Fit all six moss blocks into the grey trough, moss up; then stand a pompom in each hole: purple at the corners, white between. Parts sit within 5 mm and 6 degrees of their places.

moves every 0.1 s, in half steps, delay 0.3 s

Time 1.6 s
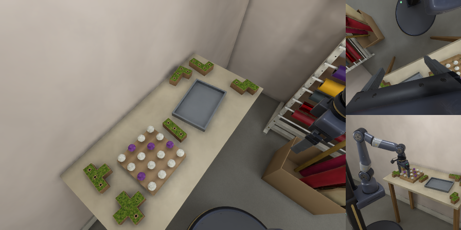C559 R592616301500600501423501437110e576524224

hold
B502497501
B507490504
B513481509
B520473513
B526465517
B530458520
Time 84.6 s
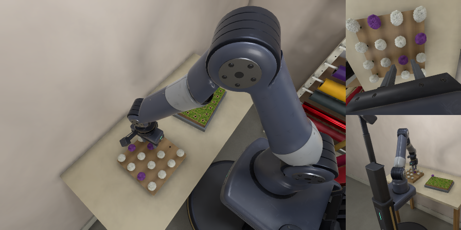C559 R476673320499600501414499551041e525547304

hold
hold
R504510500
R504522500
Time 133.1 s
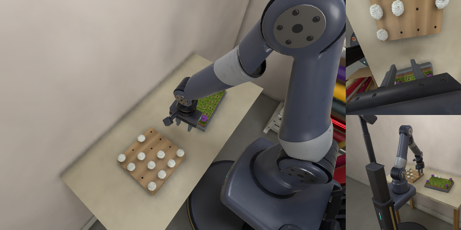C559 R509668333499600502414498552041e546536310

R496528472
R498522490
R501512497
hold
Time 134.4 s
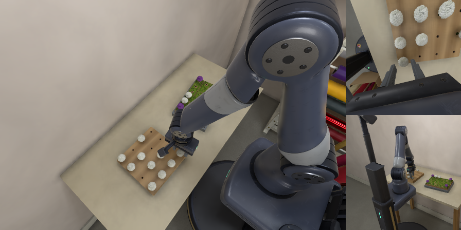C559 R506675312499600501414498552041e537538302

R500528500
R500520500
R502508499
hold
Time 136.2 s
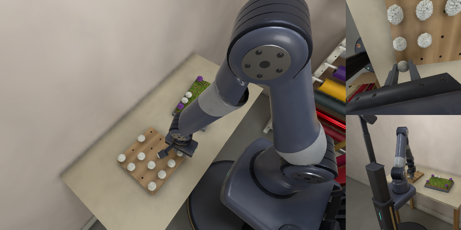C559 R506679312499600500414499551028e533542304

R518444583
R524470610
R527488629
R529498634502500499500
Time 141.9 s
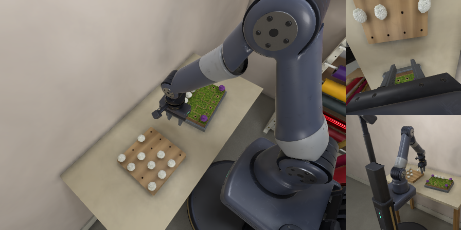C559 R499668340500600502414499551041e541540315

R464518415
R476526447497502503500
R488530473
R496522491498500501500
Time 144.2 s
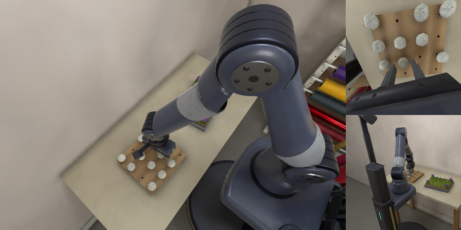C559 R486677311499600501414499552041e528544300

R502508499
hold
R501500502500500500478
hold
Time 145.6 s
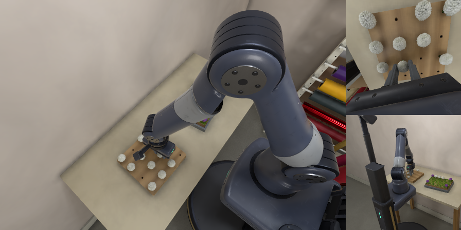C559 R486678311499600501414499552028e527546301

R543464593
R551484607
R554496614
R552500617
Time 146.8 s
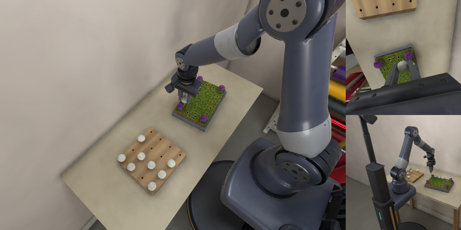C559 R513661368499600500414499552028e550539326

R539518588
R528528564
R516534537
R508534516
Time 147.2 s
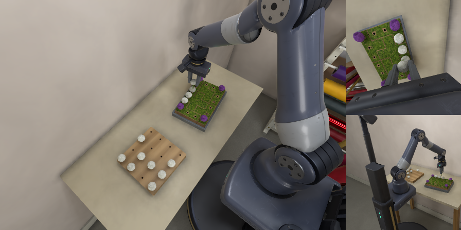C559 R524662393499600500414499552028e555546339

R503524503
R502512499
hold
R501500497
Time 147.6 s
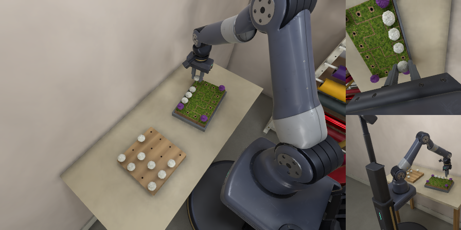C559 R528669402500600501414499552028e555552347

hold
hold
hold
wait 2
R499500498
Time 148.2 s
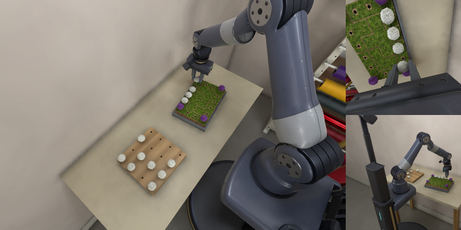C559 R528671402500600501414499552028e555553347

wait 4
R501504497
R501508497
R502510499
R502508499
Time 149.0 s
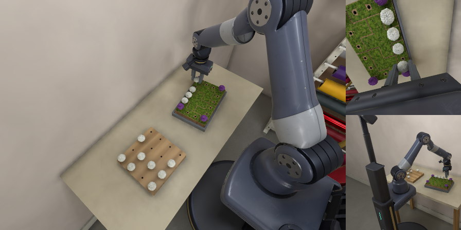C559 R528671402500600501414499552028e555553347

R502508499
R500510500
R500510500
R501508497
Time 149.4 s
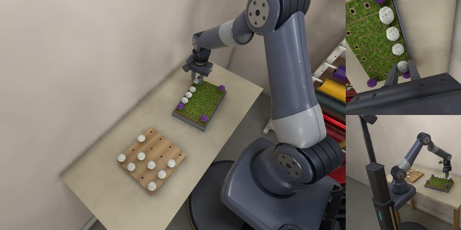C559 R528674402500600501414499552028e554554348

R501508497
R502508499
R502508499
R502510499
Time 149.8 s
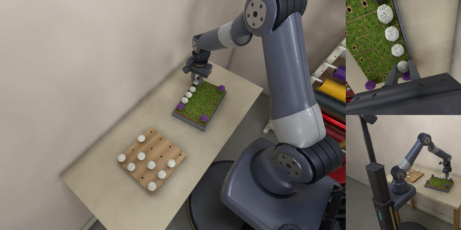C559 R528676402500600501414499552028e554556349

R499510498
R500506500500500500510
R502502499500500500509
hold
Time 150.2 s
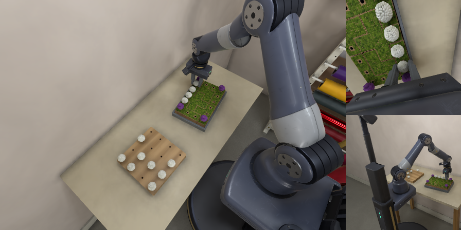C559 R528678402500600501414499552028e553557350

hold
hold
hold
R499482498
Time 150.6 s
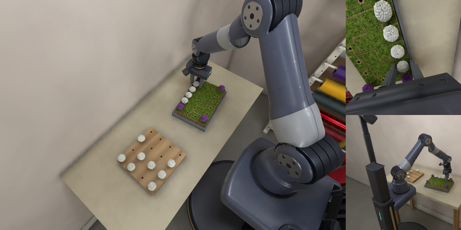C559 R528679402500600501414499552037e553558351

R499466498
R502458499503498501500
R500458496501498502504
R487466482500500500500
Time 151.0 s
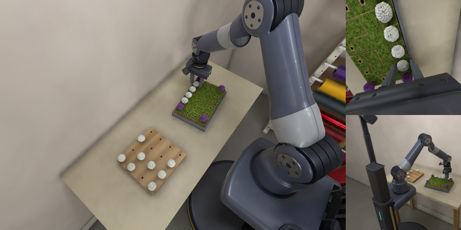C559 R528677402500600501414499552037e553557350

R471478464
R452488441
R437492423
R426496410
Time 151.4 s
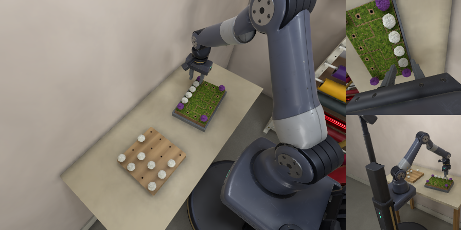C559 R526669400499600501414499551041e554552346

R422498405
R421500404
R418498402
R419498404
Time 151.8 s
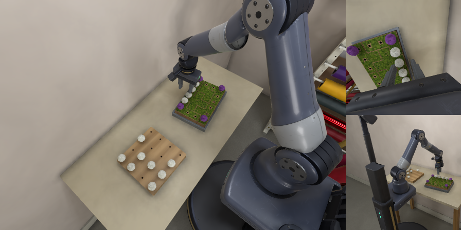C559 R511668383500600502414499551041e548548337

R421498404
R424500405
R422500405
R419500404
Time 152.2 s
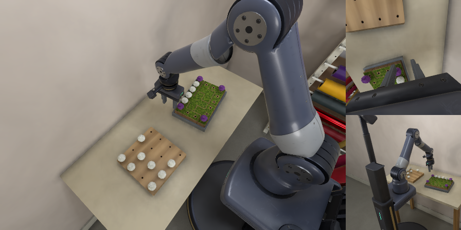C559 R493668362500600502414499551041e538546326

R422502407
R434510420
R449518438
R468524461
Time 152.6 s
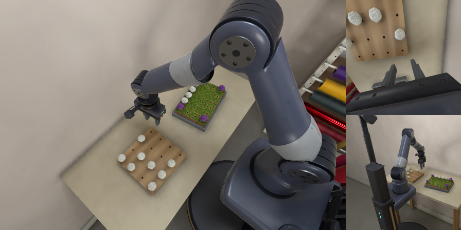C559 R475668341499600502414499551041e529548315

R485526482
R495520493
R501510497
R503504501
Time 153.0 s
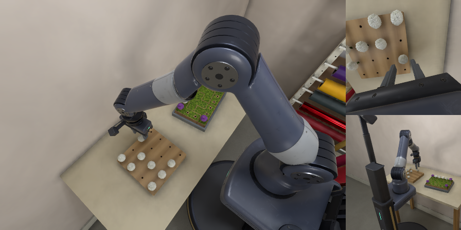C559 R465673329500600501414499551041e522552309

hold
hold
hold
hold
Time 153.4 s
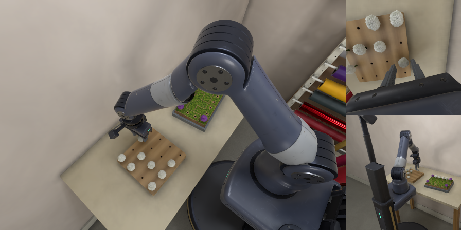C559 R464675328499600501414499551041e520554309

hold
R504498500
hold
R503498501
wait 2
R503510501498500501500
R503520501
R503526501
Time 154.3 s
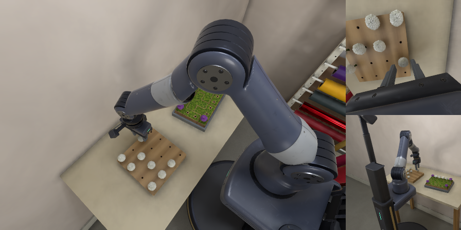C559 R465675329499600501414499551041e520554309

R502526499
R502518499
R502508499
hold
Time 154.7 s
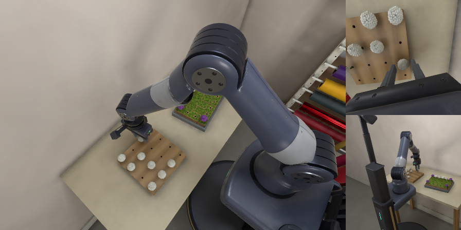C559 R465680329499600500414499551041e518557310

hold
R503498501500500500478
hold
hold
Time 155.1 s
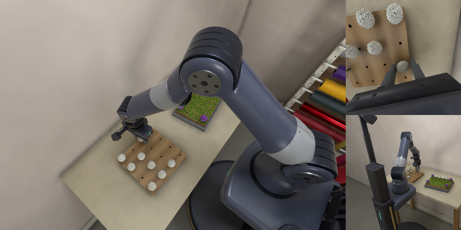C559 R465682329499600500414499551041e517558310

hold
hold
hold
R502482499
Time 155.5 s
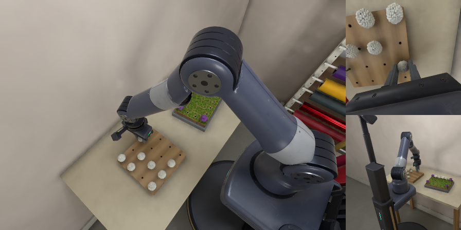C559 R465682329499600500414499551028e517558310

R502462499
R504444500
R510436505
R535444514
R566462527
R595478541
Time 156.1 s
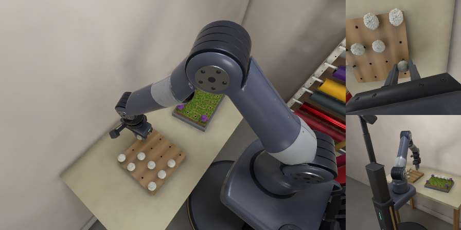C559 R465675329499600500414499551028e520554309

R613490550
R622496552
R625498555
R623498554
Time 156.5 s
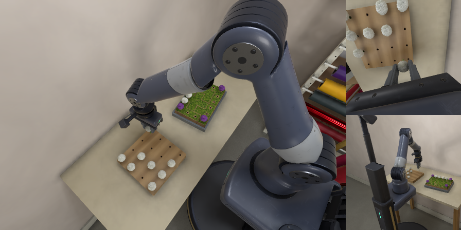C559 R478666334499600500414499551028e531545311

R625498554
R625500554
R620502553
R607506547
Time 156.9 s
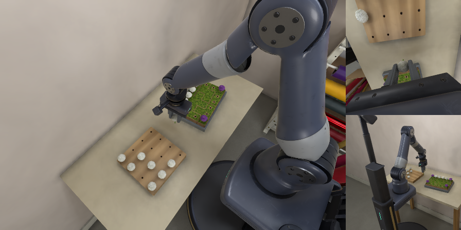C559 R504666346498600500414499551028e545538316

R589510539
R562518528
R532522516
R513518506
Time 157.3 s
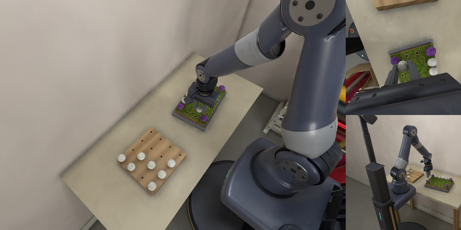C559 R530666357498600500414499551028e557535322

R504510500
R500504500
R500502500
hold
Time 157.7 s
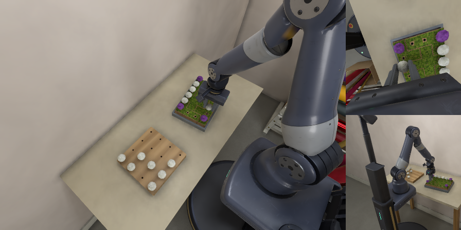C559 R539670361499600500414499551028e560536327

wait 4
R499502498
hold
hold
hold
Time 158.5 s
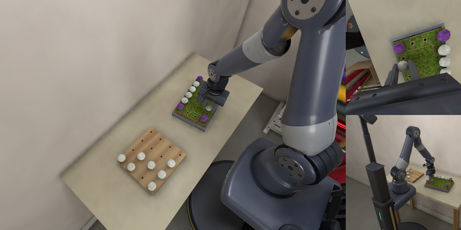C559 R539671361499600501414499551028e559537328

R500500500
R500504500
R500508500
R500510500
R500510500
R502510499
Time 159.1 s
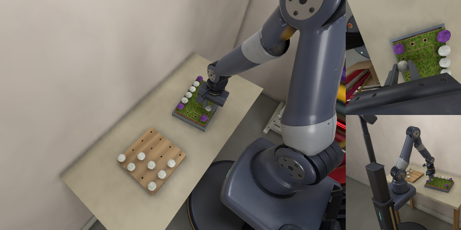C559 R538672361499600501414499551028e559537328

R502508499
R502510499
R500510500
R500510500
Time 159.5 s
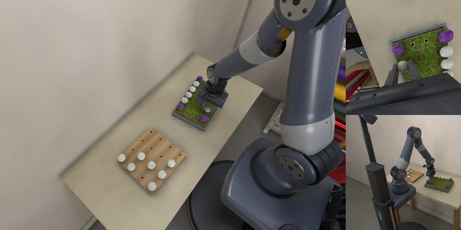C559 R538674361499600501414499551028e558539330

R502508499
R502510499
R502510499
R500510500
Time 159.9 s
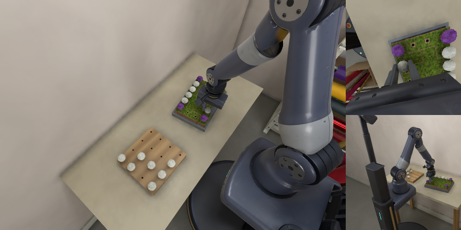C559 R538676361499600500414499551028e556540332

R500506500502500499510
R502502499502500499509
R502500499
hold
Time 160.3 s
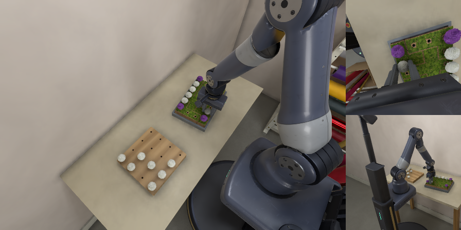C559 R538679361499600500414499551028e555542333

hold
hold
R502484499
R501468497
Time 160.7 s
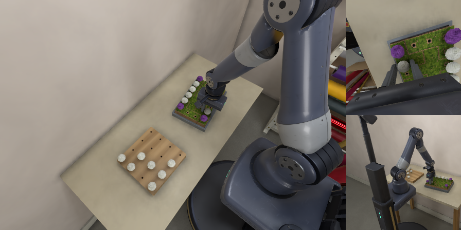C559 R538679361500600501414499551037e555542333

R499458498
R498458494498502501504
R486468480
R472480459500500500500
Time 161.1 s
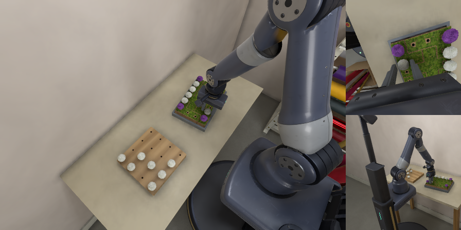C559 R538676361500600501414499551037e557540331

R456488433
R442494415
R435498401
R431500396
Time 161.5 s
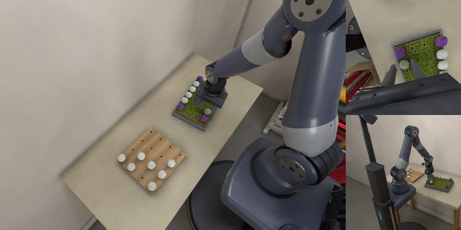C559 R535669356499600501414499552041e558535324

R428500394
R427500397
R426500395
R429502396
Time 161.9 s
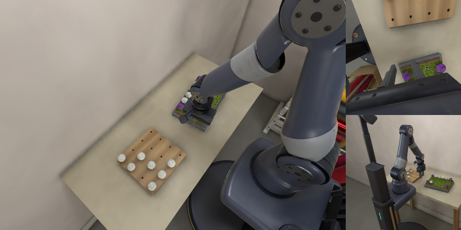C559 R521668336500600501414499552041e551534312

R441510411
R452518428
R468524454
R483528477
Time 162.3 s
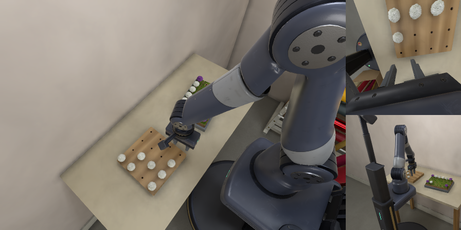C559 R505668313500600501414499552041e543535300

R493520492
R499510498
R503504501
R503502501
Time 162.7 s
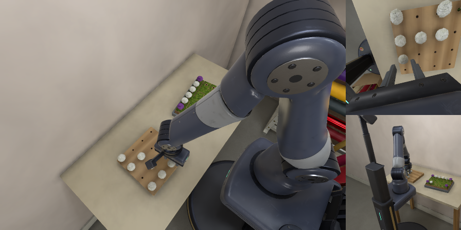C559 R497673302499600501414499552041e535539295

hold
hold
hold
hold
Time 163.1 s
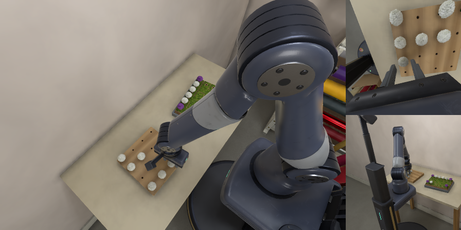C559 R497675302499600501414499552041e533540295

hold
R503498503
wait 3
R500510500
R500522500
R500528500498500501500
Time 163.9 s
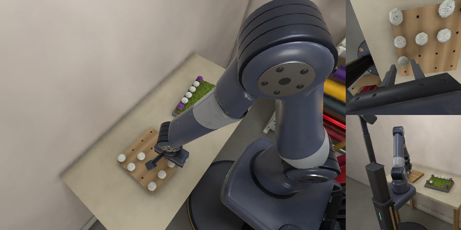C559 R497675302499600501414499552041e533540295

R502528499
R502520499
R502508499
hold
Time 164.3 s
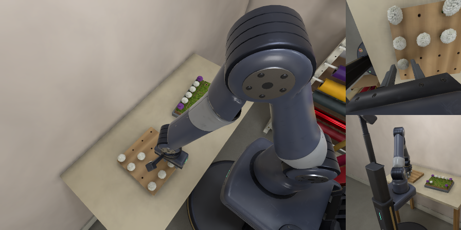C559 R497680302499600500414499552041e530542296

R503500501
R503500501500500500478
hold
hold
hold
